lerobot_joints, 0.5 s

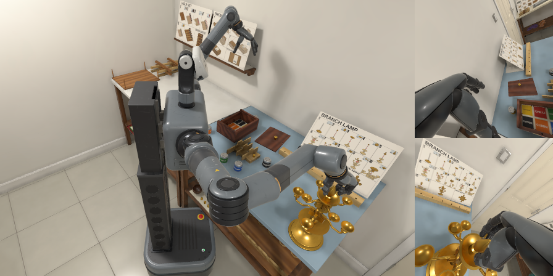R joints 102 103 -98 123 85 -52 37, 566 -322 308, 0 -1 -100, 99 14 0, 34, tips 16 21 123, 26 73 125, 6 72 124, -13 40 66. L joints 3 88 52 94 97 -108 -4, 399 548 496, 1 0 -100, -98 20 -1, 96, tips 17 13 122, 29 -106 123, 6 -107 125, -18 -107 121. Torso joints 634. Base. Camera 40 -809 966, 10 77 -63, 100 -8 5
{"right_j1.pos": 102.5, "right_j2.pos": 103.2, "right_j3.pos": -97.7, "right_j4.pos": 123.0, "right_j5.pos": 85.4, "right_j6.pos": -51.9, "right_j7.pos": 37.0, "right_grip.pos": 36, "right_thumb_x.pos": 16.2, "right_thumb_y.pos": 21.3, "right_thumb_z.pos": 123.4, "right_index_x.pos": 25.9, "right_index_y.pos": 72.6, "right_index_z.pos": 124.8, "right_middle_x.pos": 5.6, "right_middle_y.pos": 71.8, "right_middle_z.pos": 124.1, "right_ring_x.pos": -13.1, "right_ring_y.pos": 40.2, "right_ring_z.pos": 65.8, "left_j1.pos": 2.7, "left_j2.pos": 88.4, "left_j3.pos": 52.2, "left_j4.pos": 93.6, "left_j5.pos": 96.6, "left_j6.pos": -107.6, "left_j7.pos": -3.9, "left_grip.pos": 100, "left_thumb_x.pos": 16.9, "left_thumb_y.pos": 12.7, "left_thumb_z.pos": 121.9, "left_index_x.pos": 29.1, "left_index_y.pos": -106.0, "left_index_z.pos": 123.5, "left_middle_x.pos": 5.6, "left_middle_y.pos": -106.9, "left_middle_z.pos": 124.6, "left_ring_x.pos": -18.0, "left_ring_y.pos": -107.0, "left_ring_z.pos": 121.0, "t1.pos": 633.7, "forward.pos": 0.0, "left.pos": 0.0, "turn_left.pos": 0.0}

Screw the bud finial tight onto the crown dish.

{"right_j1.pos": 98.4, "right_j2.pos": 94.0, "right_j3.pos": -90.5, "right_j4.pos": 97.9, "right_j5.pos": 134.3, "right_j6.pos": -62.9, "right_j7.pos": -44.6, "right_grip.pos": 23, "right_thumb_x.pos": 17.3, "right_thumb_y.pos": 28.8, "right_thumb_z.pos": 123.4, "right_index_x.pos": 25.3, "right_index_y.pos": 64.3, "right_index_z.pos": 124.8, "right_middle_x.pos": 5.6, "right_middle_y.pos": 64.8, "right_middle_z.pos": 124.1, "right_ring_x.pos": -13.2, "right_ring_y.pos": 40.2, "right_ring_z.pos": 66.1, "left_j1.pos": 2.7, "left_j2.pos": 88.4, "left_j3.pos": 52.1, "left_j4.pos": 93.6, "left_j5.pos": 96.6, "left_j6.pos": -107.4, "left_j7.pos": -3.9, "left_grip.pos": 100, "left_thumb_x.pos": 16.9, "left_thumb_y.pos": 12.6, "left_thumb_z.pos": 122.0, "left_index_x.pos": 29.1, "left_index_y.pos": -106.0, "left_index_z.pos": 123.5, "left_middle_x.pos": 5.6, "left_middle_y.pos": -106.9, "left_middle_z.pos": 124.6, "left_ring_x.pos": -18.0, "left_ring_y.pos": -107.0, "left_ring_z.pos": 121.0, "t1.pos": 634.1, "forward.pos": 0.0, "left.pos": 0.0, "turn_left.pos": 0.0}
